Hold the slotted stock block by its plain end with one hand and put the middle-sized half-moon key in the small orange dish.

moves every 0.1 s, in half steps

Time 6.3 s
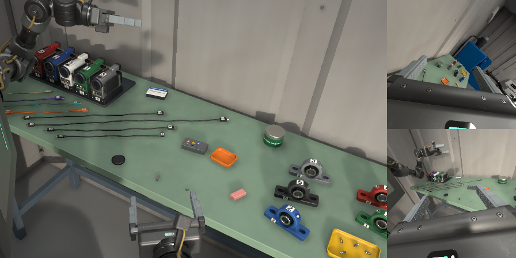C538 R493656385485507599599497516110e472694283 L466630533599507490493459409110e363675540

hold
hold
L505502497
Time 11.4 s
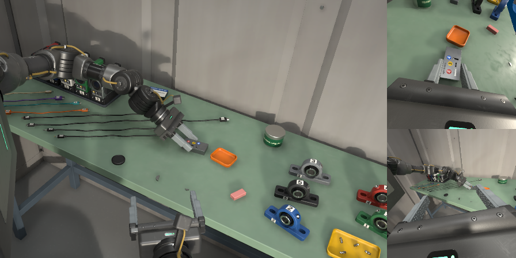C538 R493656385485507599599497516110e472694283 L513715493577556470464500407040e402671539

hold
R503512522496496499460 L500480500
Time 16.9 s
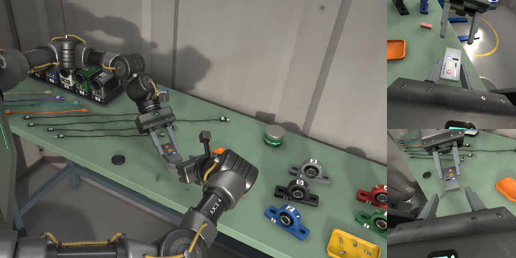C538 R502697454455554571584500554062e500662352 L494701467544556429415500447040e406663541

hold
R486514525499502502494
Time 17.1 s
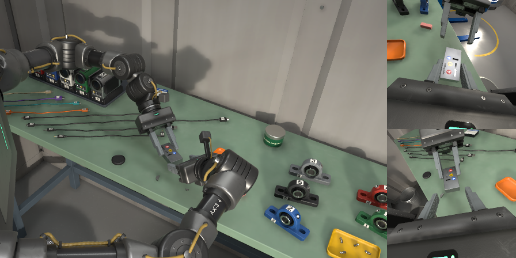C538 R502697454455554571584500554062e500662352 L494701467544556429415500447040e406663541

R474526543
R471528546 L497498500498500499500
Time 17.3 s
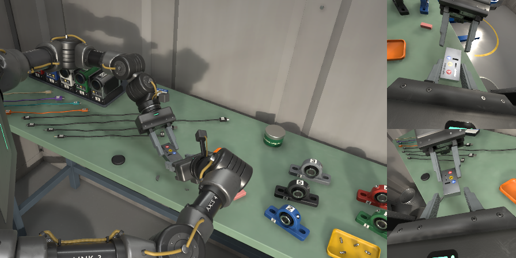C538 R500700458455554571585501553056e499664356 L494701467544556430415500447040e406663541

R481518534
R489508517
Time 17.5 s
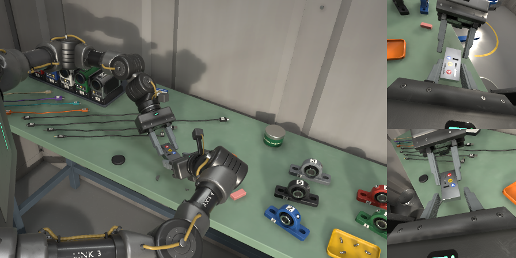C538 R498702462455554571585501553056e498664359 L494701467544555429415500447040e405663541

hold
R498500499
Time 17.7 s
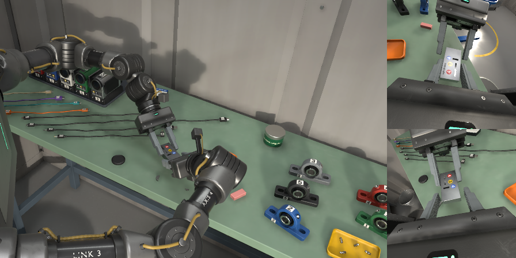C538 R497702463455554571585500553056e498665359 L494701467544555429415500447040e405663541

R498500499500500500460
R498500499500500500460
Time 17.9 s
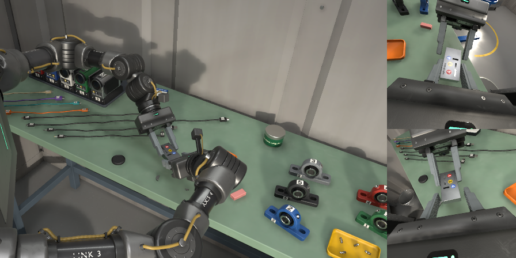C538 R497703463455554571585501553056e498665359 L494701467544555429415500447040e405663541

R498500499500500500460 L500496500
R498500499500500500460
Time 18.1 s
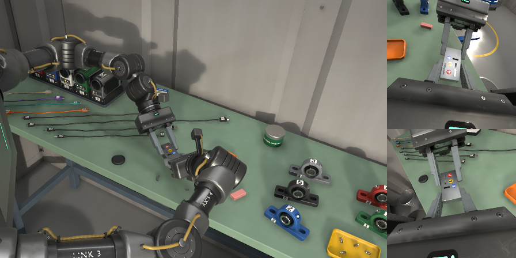C538 R497703462455554571585501553040e498665359 L494701467544555429415500447040e405663541

R500498500500500500460
hold
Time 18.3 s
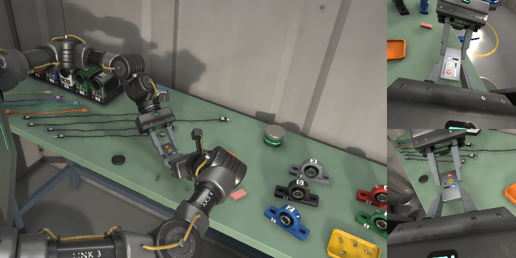C538 R497703462455554571585501553040e498665359 L494701467544555429415500447040e405663541

hold
hold
L498500499500500500513
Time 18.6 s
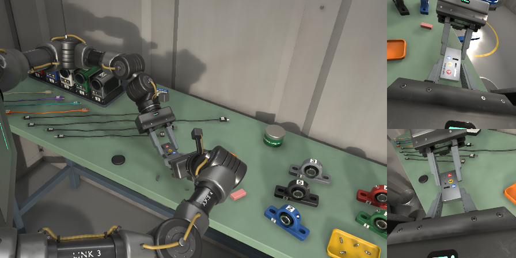C538 R497703463455554571585501553040e498665359 L494701467544555429415500447040e405663541

hold
hold
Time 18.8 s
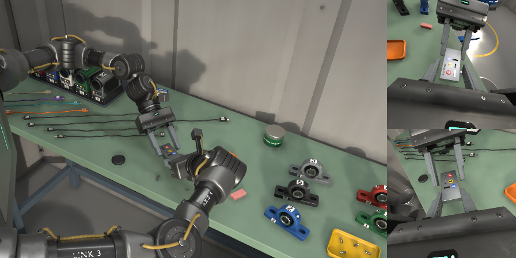C538 R497703462455554571585501553040e497665360 L494701467544555429415500447052e405663541

L498500499
L499496502
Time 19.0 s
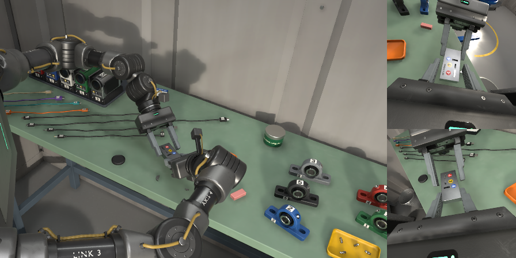C538 R497703463455555571585501553040e497665360 L494701467544555429415500447053e405663541

L499488504
L497478508502500501500
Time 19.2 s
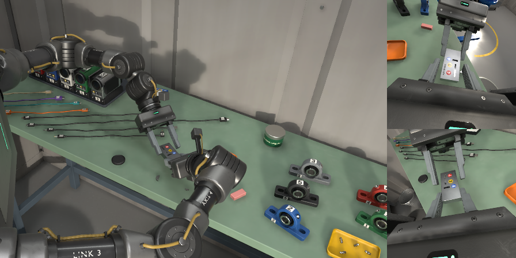C538 R497703463455554571585501553040e497665360 L494699468544555429415500447053e405662541

L494472511503500502500
L490474510506500502460
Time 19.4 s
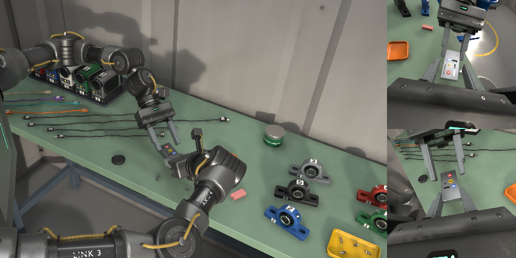C538 R497703463455554571585501553040e497665360 L494697469544556430415499447053e405661541

L482484506506500502500
L482496504
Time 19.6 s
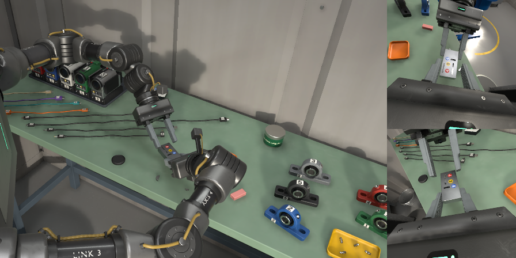C538 R497703463455554571585501553040e497665360 L492695470543558431415500447039e405659542

L487506500502500501500
L494508498
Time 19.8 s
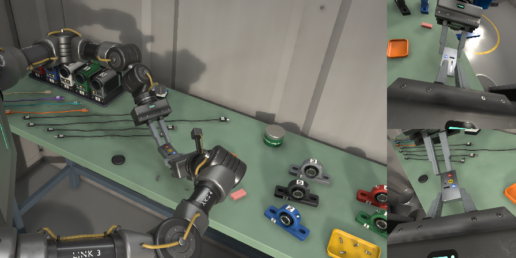C538 R497703463455554571585501553040e497665360 L491696470543559432415500447013e403659542

L497504498
hold
hold
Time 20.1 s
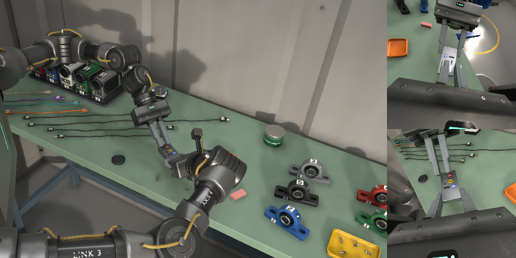C538 R497703463455554571585501553040e497665360 L490696470543559431415500447013e403659542

hold
hold
L498504499500498500500
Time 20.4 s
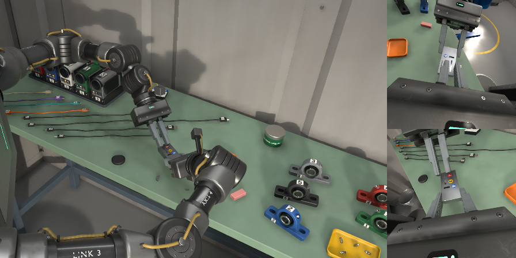C538 R497703463455554571585501553040e497665360 L490696470543559431415500447013e403659542

L500508497
L500508497
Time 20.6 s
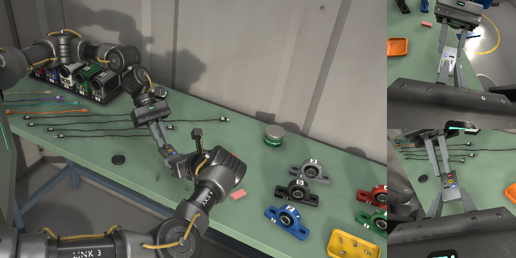C538 R497703463455554571585501553040e497665360 L490697469544559432416500446013e403659542

L498506499
hold
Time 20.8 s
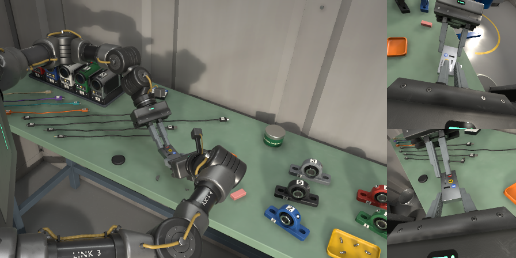C538 R497703463455555571585501553040e497665360 L490698469544559432416500446013e403660542

hold
L498500499500500500487
hold
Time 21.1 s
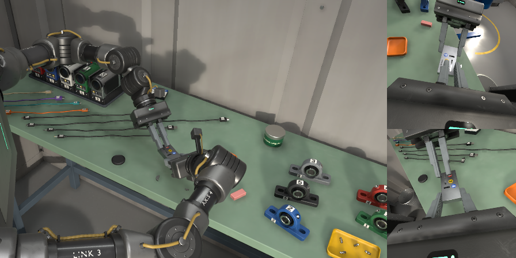C538 R497703463455555571585501553040e497664360 L490698469544559432416500446013e403660542

hold
hold
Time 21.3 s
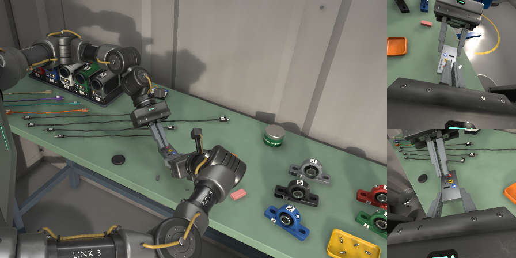C538 R497703463456555571585500553040e498665360 L490698469544558432416500446005e403660542

hold
hold
L500492500
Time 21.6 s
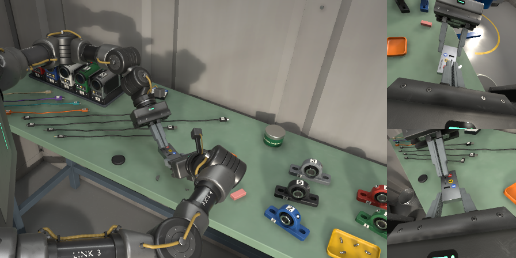C538 R497703463455555571585501553040e497664360 L490698469544558432416500446003e403660542

L503484500
L515474504500498500500
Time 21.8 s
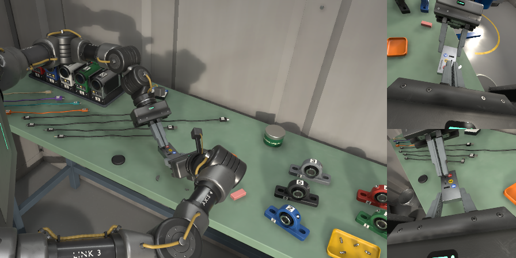C538 R497703463455554571585500553040e498665360 L490697469544559432416500446003e403659542

L531476509498494499500
L558492517498490499500
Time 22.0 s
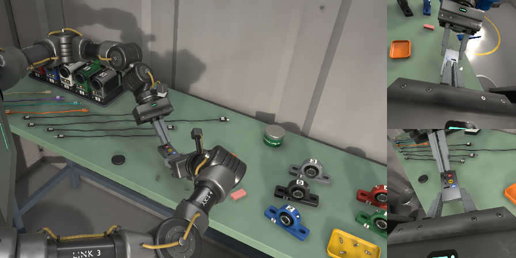C538 R497703463455554571585501553040e498665360 L492695470544558432416500445003e405658542

L577514525497488498500
L589528529497486498500
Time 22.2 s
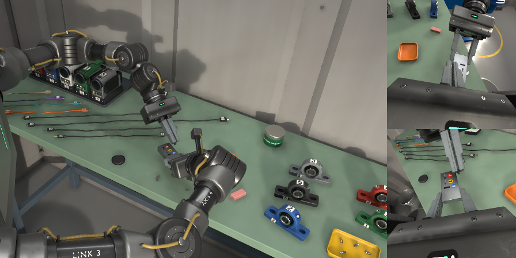C538 R497703463455554571585501553040e498665360 L501695473548557433419499442003e409660540

L591532530497484495500
L591532530498484496500
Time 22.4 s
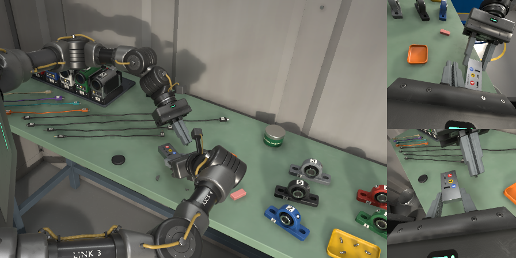C538 R498703463455554571585501553040e498665360 L510698476552556435422499438003e414662537

L589534532498486496500
L588534531500488497500
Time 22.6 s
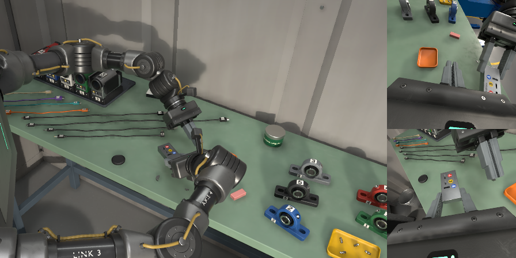C538 R497703463455554571585501553040e497665360 L517701478554555436424499435003e419663534

L586534529500490497500
L574528525500492497500
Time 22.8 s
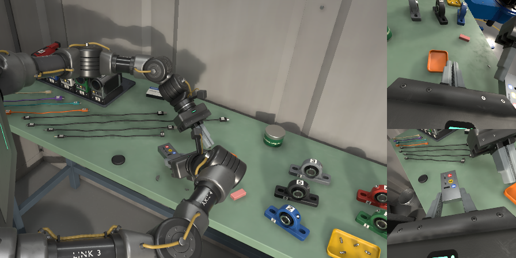C538 R497703463455554571585501553040e498665360 L528705482557554438427500432003e426664530

L554522519
L530510511
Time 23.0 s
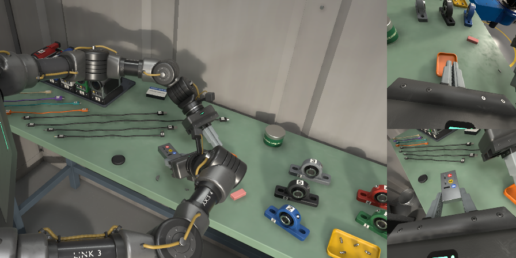C538 R498703463455554571585501553040e498665360 L534708484559553439428500431003e430664527

L510502503
hold
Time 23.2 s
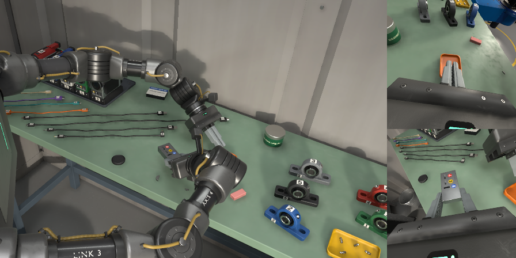C538 R497703463455554571585501553040e497665360 L536708484559553439428500430003e432664526

hold
hold
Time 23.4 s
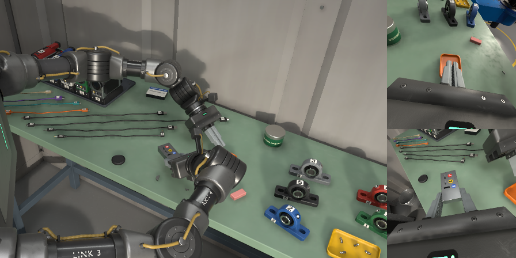C538 R497703463455554571585501553040e497665360 L536708484559553439428500430003e432664526

L510512487
L517524478
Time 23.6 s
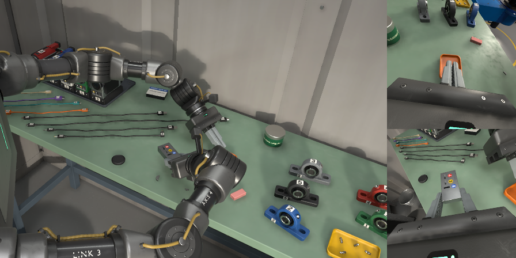C538 R497703463455554571585501553040e497665360 L537710483559553439428500430003e432664525

L516528477
L510522485500498500511
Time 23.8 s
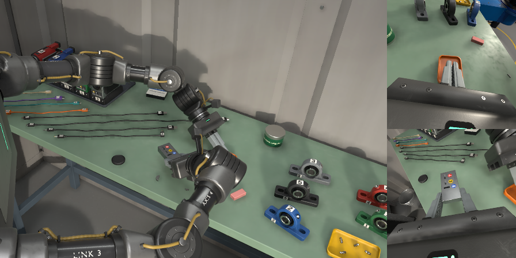C538 R498703463455554571585501553040e497665360 L539713481559553439428500430003e434666523

hold
hold
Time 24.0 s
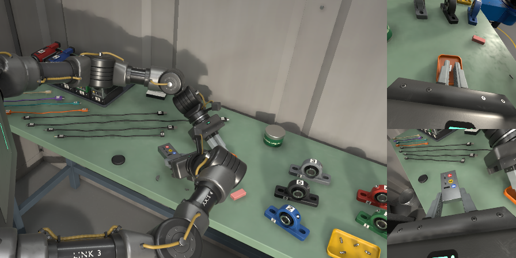C538 R497703463455554571585501553040e498665360 L539714480559553440429500430014e435667522

L500498500
hold
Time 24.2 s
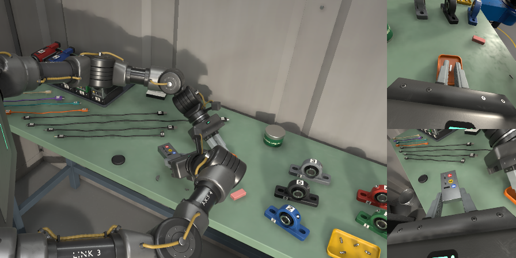C538 R497703463455554571585501553040e497665360 L539714480559553440429500430014e435667522

hold
hold
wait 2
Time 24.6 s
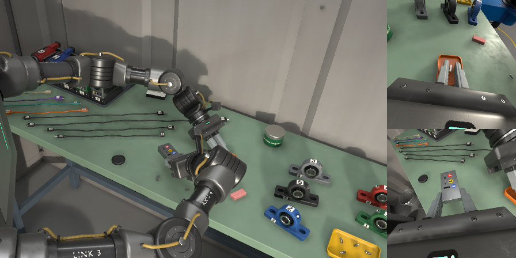C538 R497703463455554571585501553040e497665360 L539714480559553440429500430014e435667522

hold
L498498499
L498496499
hold
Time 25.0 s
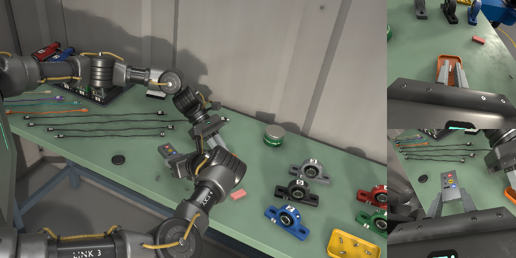C538 R497703463455554571585501553040e497665360 L539714480559553440429500430014e435667522

L500498500
hold
hold
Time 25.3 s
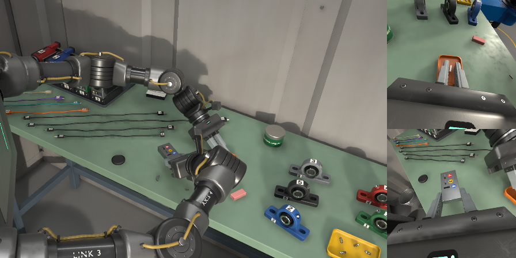C538 R497703463455554571585501553040e497665360 L539714480559553440429500430014e435667522

L496474502
L488448503500502500500
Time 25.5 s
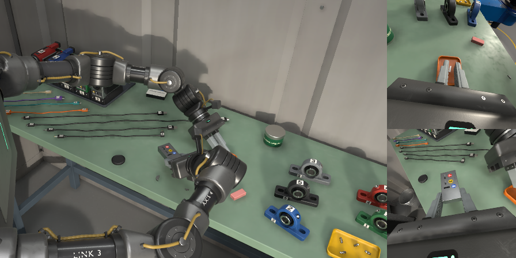C538 R498703463455554571585501553040e497665360 L539710480559553440429500430014e435666523

L463428502500504500500
L435430495500508500540
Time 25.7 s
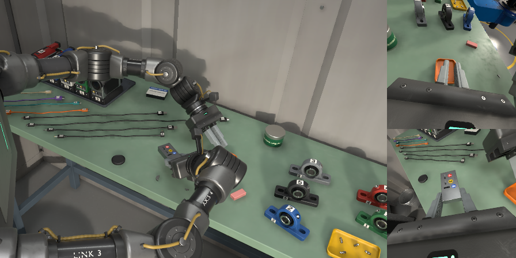C538 R498703463455554571585501553040e497665360 L534703480558553439428500431014e432663526

L412446489502510501540
L397466483502514501540
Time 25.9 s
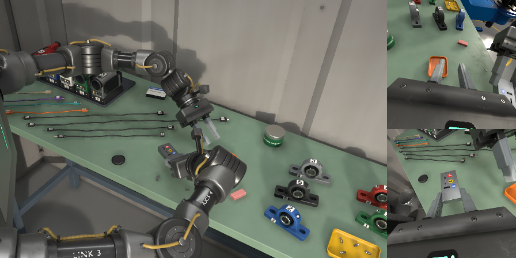C538 R497703463455554571585501553040e497665360 L525698479556554437425500434040e426661531

L390482478500516503530
L390486478499516502500
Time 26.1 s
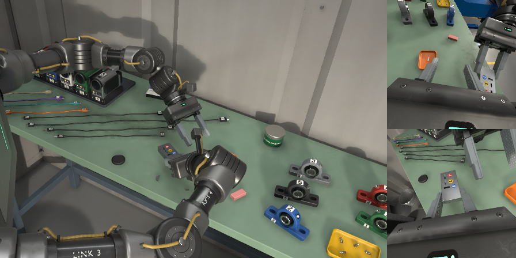C538 R497703463455554571585501553040e497665360 L517697478553554435423500437061e418661536

L389488477500516500500
L390490478502516501500
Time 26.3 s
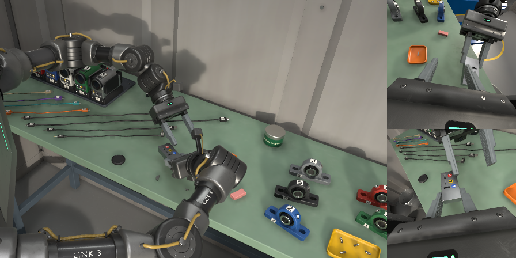C538 R497703463455554571585501553040e497665360 L503696475549555432419501442062e410661539

L406488480502514501500
L428492485499510502500
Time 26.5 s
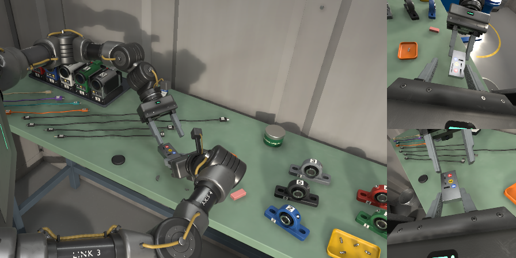C538 R497703463455554571585501553040e497665360 L494694474546555431417501445062e404659542

L461496492499506502500
L485500496
